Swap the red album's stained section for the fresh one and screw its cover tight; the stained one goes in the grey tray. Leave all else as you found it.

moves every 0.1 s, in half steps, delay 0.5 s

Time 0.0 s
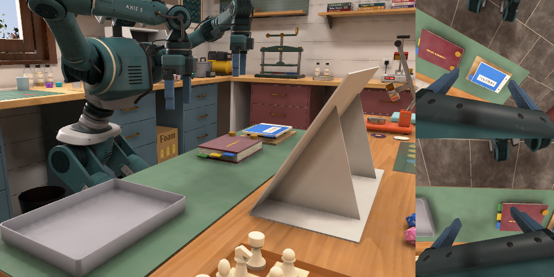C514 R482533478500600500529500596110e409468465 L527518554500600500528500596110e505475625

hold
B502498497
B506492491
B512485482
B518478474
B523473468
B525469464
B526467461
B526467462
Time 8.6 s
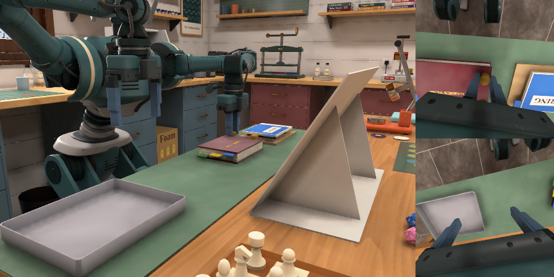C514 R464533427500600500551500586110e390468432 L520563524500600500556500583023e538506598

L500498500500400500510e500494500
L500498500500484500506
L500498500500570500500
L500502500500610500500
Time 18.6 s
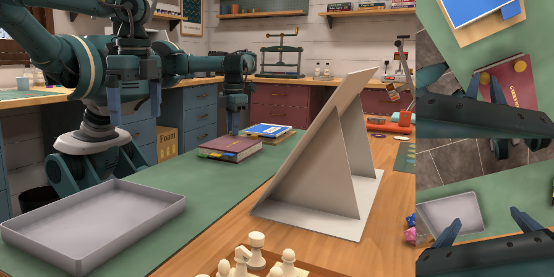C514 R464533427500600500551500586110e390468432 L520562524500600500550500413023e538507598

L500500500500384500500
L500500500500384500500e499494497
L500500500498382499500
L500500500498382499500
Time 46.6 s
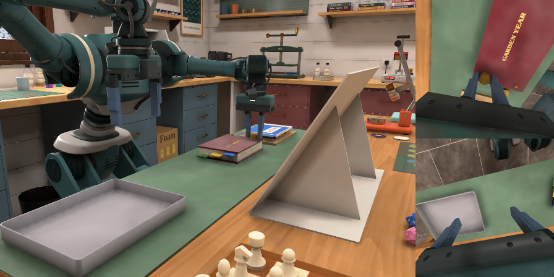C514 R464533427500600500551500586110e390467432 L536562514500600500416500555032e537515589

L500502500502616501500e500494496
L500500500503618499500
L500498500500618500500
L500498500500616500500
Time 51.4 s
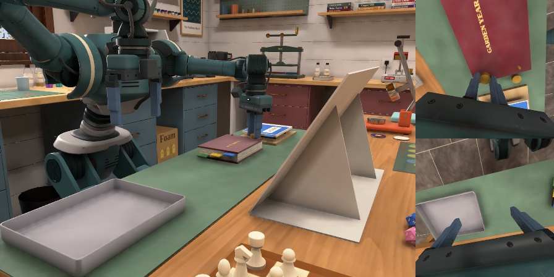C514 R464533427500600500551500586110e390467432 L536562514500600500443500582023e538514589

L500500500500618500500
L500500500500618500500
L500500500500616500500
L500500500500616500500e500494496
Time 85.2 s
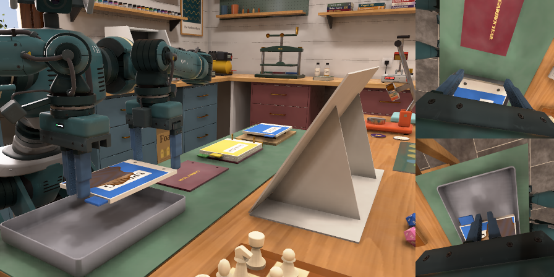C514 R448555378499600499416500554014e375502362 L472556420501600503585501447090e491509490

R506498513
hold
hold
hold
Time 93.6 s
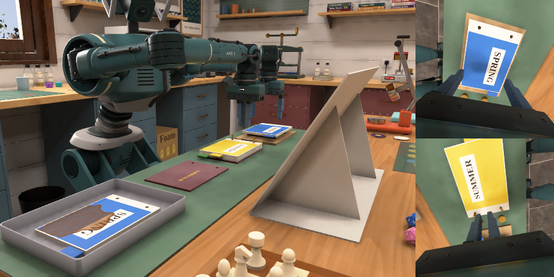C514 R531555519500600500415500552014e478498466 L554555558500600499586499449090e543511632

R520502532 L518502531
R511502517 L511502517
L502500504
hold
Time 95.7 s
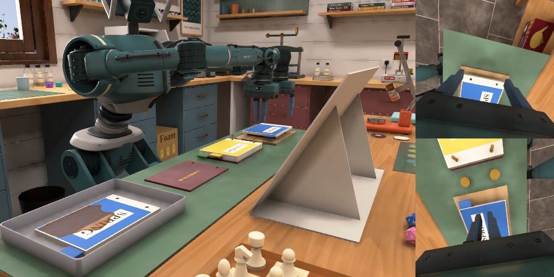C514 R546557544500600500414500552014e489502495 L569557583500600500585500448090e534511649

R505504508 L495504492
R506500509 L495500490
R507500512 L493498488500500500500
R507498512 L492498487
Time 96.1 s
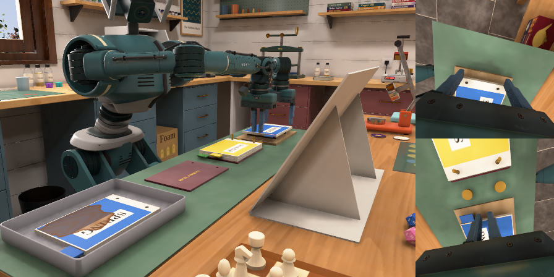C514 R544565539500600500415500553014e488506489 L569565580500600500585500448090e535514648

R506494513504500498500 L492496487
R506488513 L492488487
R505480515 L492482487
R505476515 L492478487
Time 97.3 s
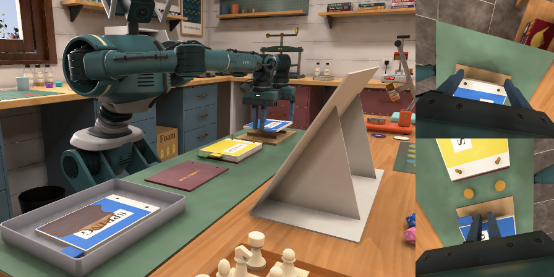C514 R545561539498600498415500553014e489504491 L568561580501600502586500449090e536513647

R494490498 L481490471
R481482478 L470484451
R467484455e478482428 L454486427e525494461
R457490438 L443492412
R449496431 L436496404
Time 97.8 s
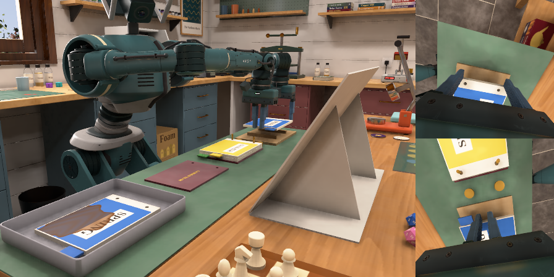C514 R544560539498600498415500553014e489503491 L568560580501600502586500449090e536513647

R447498427 L436498401
R447498427e446496415 L436500401
R447498427e442496421 L434500400
R447498427e435500424 L434500400
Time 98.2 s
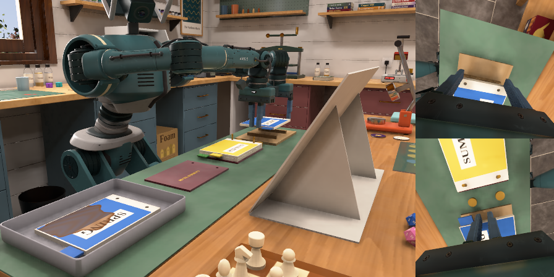C514 R540558531499600498415500553014e486501481 L564558573501600502586500449090e538512642

R447498427e432498432 L436498401
R449496431 L437498402
R453496436 L439498407e503496411
R460498445 L447498417
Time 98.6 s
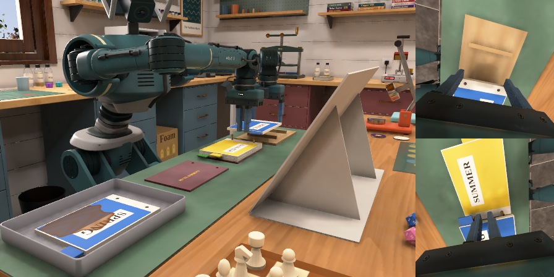C514 R527558513499600498415500553014e475500461 L551558554501600503586500449090e545513627

R468498458 L453498429
R478498471 L464498445
R488498485 L472498458
R497496498 L483498472
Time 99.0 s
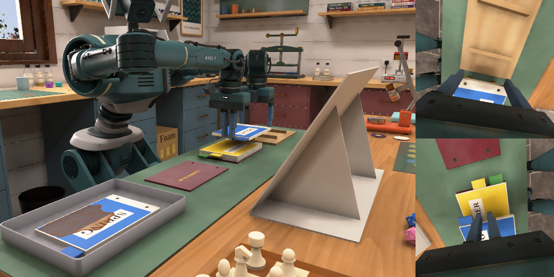C514 R515558494499600498415500553014e460500445 L539558536501600503586501448090e548514608

hold
hold
L492496487
hold
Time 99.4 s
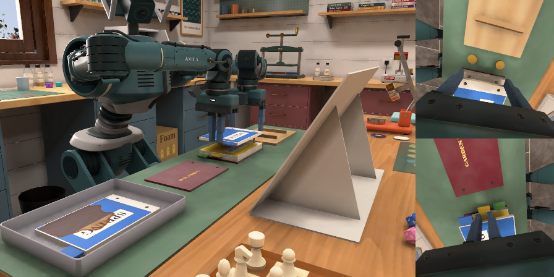C514 R506559482499600498415500553014e447501437 L531559523501600503585501448090e547513594

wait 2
R509502520 L495500492
R512504525 L499504497
R514506526 L500506500
R512506525 L499504497
R510504521 L495504492
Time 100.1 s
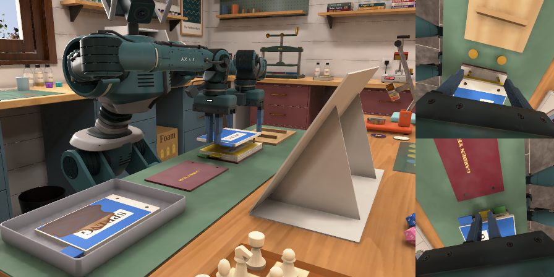C514 R505559480498600498415500553014e446501437 L529559521501600503585501448090e547513592

R508504517 L495504490
R508504517 L493502488
L495500490
hold
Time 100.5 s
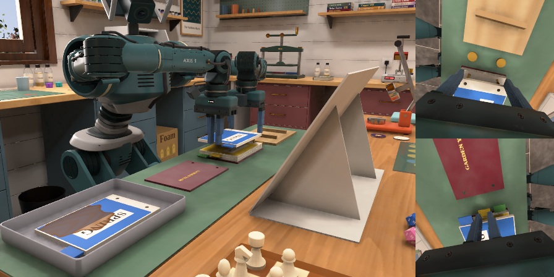C514 R506560482498600498415500553014e447502437 L531560523501600503585501448090e547514594

R508498517 L492500490
hold
hold
hold
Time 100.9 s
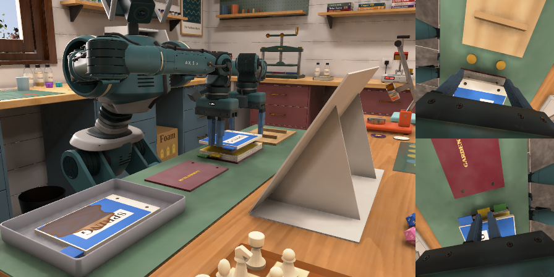C514 R507561482498600498415500553014e448502438 L531561523501600503585501448090e547514595

R507506514 L492506487
R506516513 L492516487
R506518513 L492520487
R506516513e503500502 L493516488
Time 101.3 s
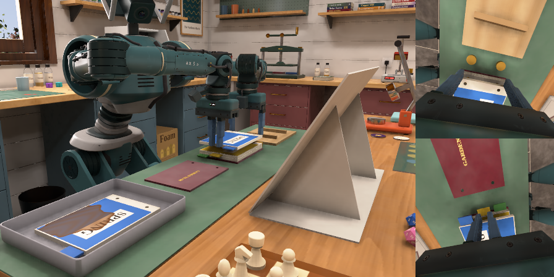C514 R507562483498600498415500553014e449503438 L531562524501600503585501448090e547515596

R503510509e500500500 L497508493
R501502503 L499502497
R498500499 L502500501
R498500496 L502500504
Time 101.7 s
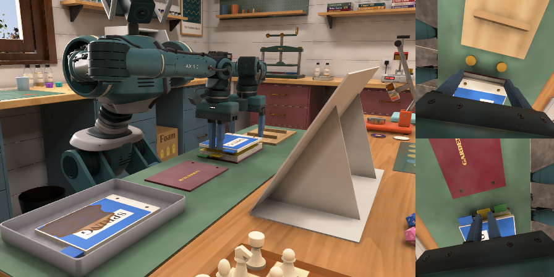C514 R507564483498600498415500553014e449504438 L531564524501600503585501448090e547516596

L502500504
hold
hold
R499480497 L498478499
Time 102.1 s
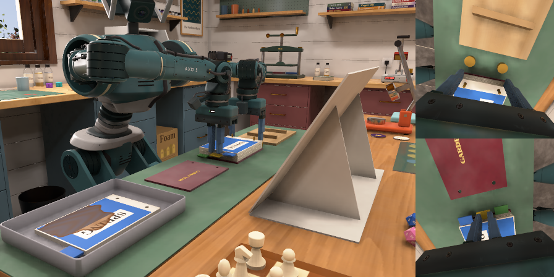C514 R507566483499600499415500553014e448504437 L531566524500600501585500448090e547517597

R495460492 L494458491
R479458467 L477458461
R462470437 L461470432
R452484416 L447484413
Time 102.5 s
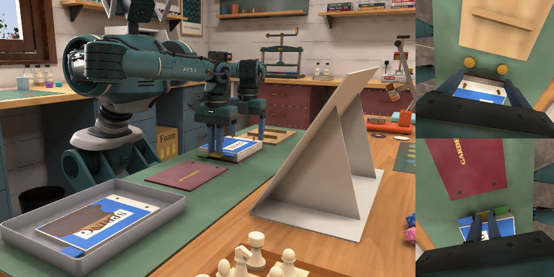C514 R507566482500600500415500553014e447504437 L532566524500600500585500448090e547517598

R448494411e409498474 L444494406
R445500409 L444500403e462488404
R445500409 L442500405498500499500
R447502413 L444500406
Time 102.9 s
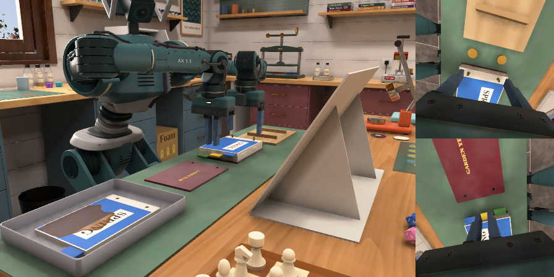C514 R502558475500600500415500553014e439502434 L527558516500600500585500448090e546513588

R453504422498498499500 L449504414
R462512434 L459512428
R468518446500500500500 L466520442
R477518461 L475522458
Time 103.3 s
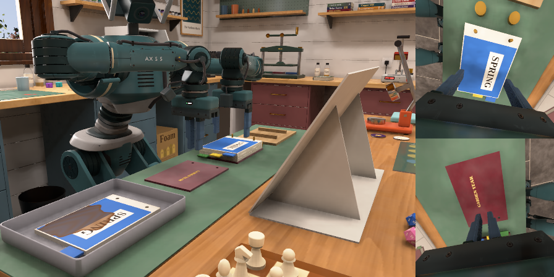C514 R492558457500600500415500553014e424502430 L516558498500600501586501448090e540512572

R484516473 L484518470
R493510486 L493510486
hold
R500500500
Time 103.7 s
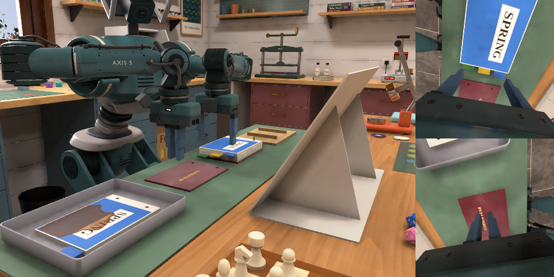C514 R482559441501600500414500552014e408505429 L505559481500600501585500448090e528511554

hold
hold
hold
hold
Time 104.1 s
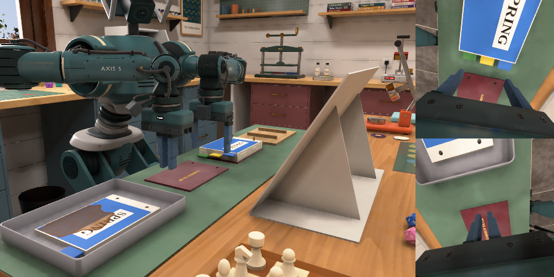C514 R479562436500600500415500552014e404507429 L502562475500600500586500448090e522513548

R495512490e494494501 L498514499
R491526480 L498528499
R489534476 L498536499
R489538481 L498536499
R492532487 L498530499
R498524496 L498520499
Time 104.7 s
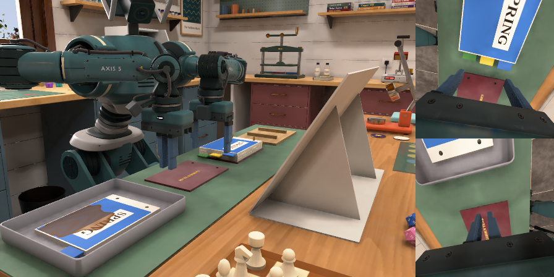C514 R479562436500600500415500552014e404507429 L502562475500600500586500448090e522513548

R502512504 L498510496
R505504508 L497504493
R506500509 L494500491
R508500513500500500500 L493500488
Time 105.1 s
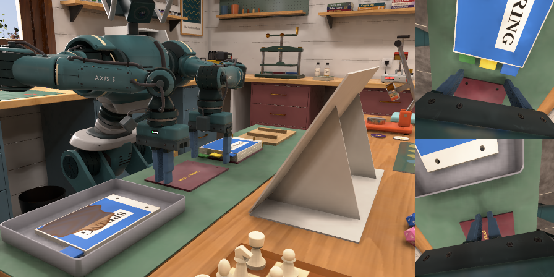C514 R476570431500600500415500552014e402507430 L501570475500600500586500448090e522517548

R508498513 L492498487
R508496513 L490496489
R507490514 L490490489
R507482514 L490480489e498486496
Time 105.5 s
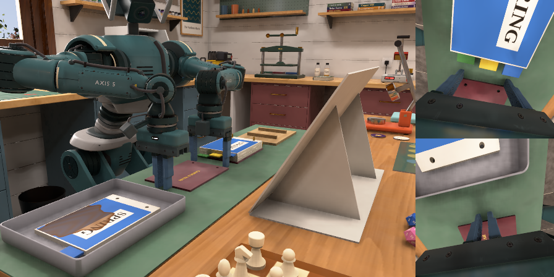C514 R476572431500600500415500552014e402508429 L501572475500600500586500448090e521518547

R506474513 L489474488e498482496
R507472514 L488472490
R507476514 L488472490
R507480514 L489476488
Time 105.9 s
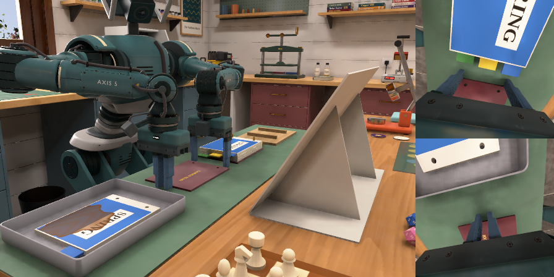C514 R477572431499600498415500553014e403508429 L501572474501600502585500448090e520518546

R507486514 L489486488
R507494514
hold
hold
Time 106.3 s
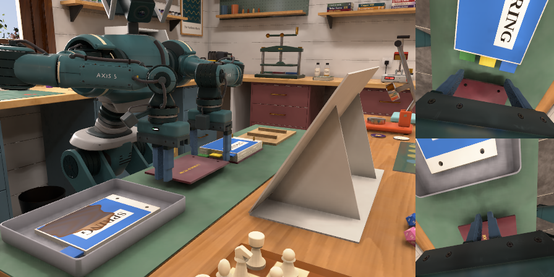C514 R477567431499600498415500553014e402507429 L501567474501600502585500448090e520515546

R514482526 L496478499
R523466539 L505464515
R536464562 L518464538
R547474581 L529474557
R556486594 L536484569e562496574
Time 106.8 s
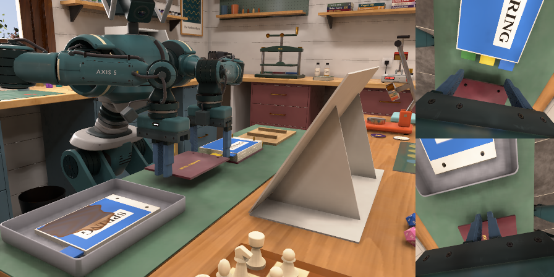C514 R477565431499600498415500553014e402506429 L501565474501600502585500448090e520514546

R557494599e577490503 L540494574
R557498599e579486506 L539498576
R557500599e583490511 L539498576
R555500598e584494517 L540498574
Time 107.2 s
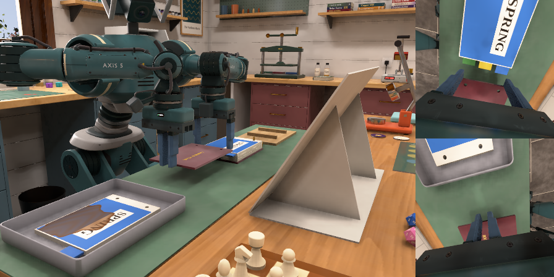C514 R480560437499600498415500553014e406505429 L505560480502600502585500448090e525512551

R554498593e578492520 L536498569
R546498583 L529498557
R541498570 L523498546
R532498554 L515498531
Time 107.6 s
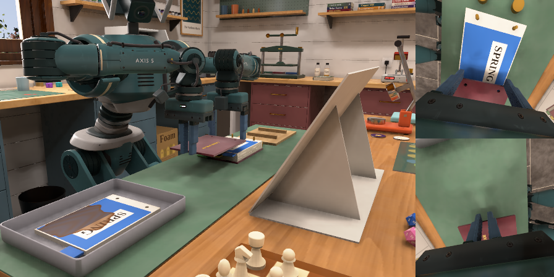C514 R491559455499600498415500553014e421503429 L515559498502600502586499448090e538511568

R525498542 L508498517
R515498529 L499498504
R510498518
hold
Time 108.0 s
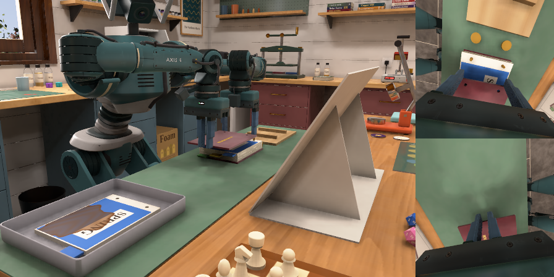C514 R502559473498600497415500553014e441501434 L526559516501600502586500448090e546513589

hold
R507496514505500496500
hold
hold
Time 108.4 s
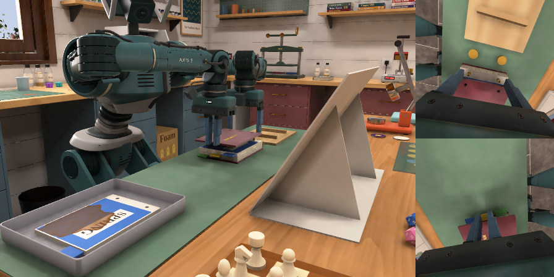C514 R505559478498600498415500553014e444501436 L529559521501600502586500448090e547513593

R511502519 L496500495
R515506524 L499504502
R516506527 L501508503
R514506526 L499506502
R513506520 L495506497
R509504515 L494504491
R507502514 L492504490
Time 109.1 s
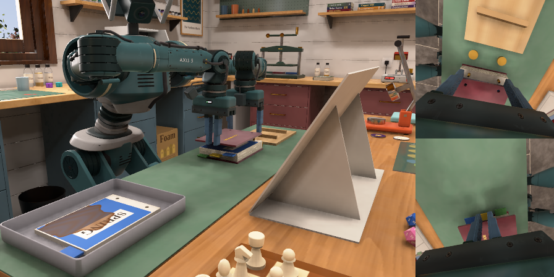C514 R505560479499600498415500553014e445501436 L530559522502600502586500448090e547513594

R507500514
R507500514
R507498514 L492498490
hold
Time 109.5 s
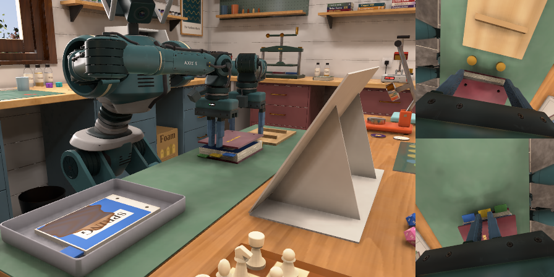C514 R507562482499600498415500553014e448502437 L531561525501600502586500449090e547514597

hold
R507506514 L490508489
R507514512 L492516490
R505512508 L494514494
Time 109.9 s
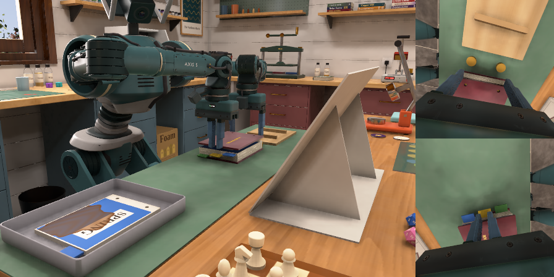C514 R507563482499600498415500553014e448503437 L531562525501600502586500448090e547515597

R502504501 L498504499
R499502497 L501502503
R498502496 L504502505
R498500496
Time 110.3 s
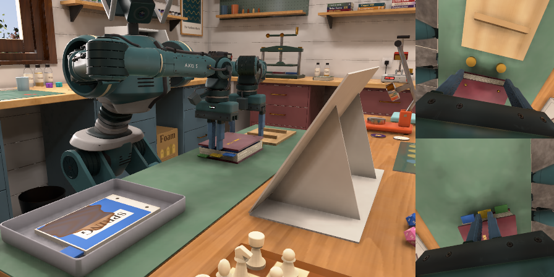C514 R507564482499600498415500553014e448503438 L531564525501600502586500448090e547515597

hold
hold
L499500502
hold
